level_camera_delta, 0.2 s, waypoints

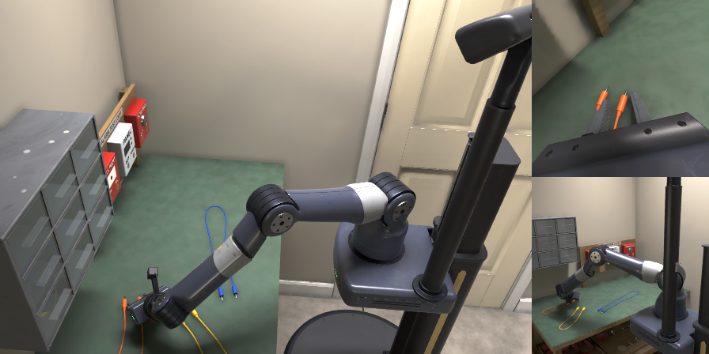R -302 1050 818, -53 62 58, 74 0 67, 37. Base. Camera 1065, 3 60 80, 100 -4 0

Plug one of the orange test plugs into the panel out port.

R499502501500500500501 B500500500
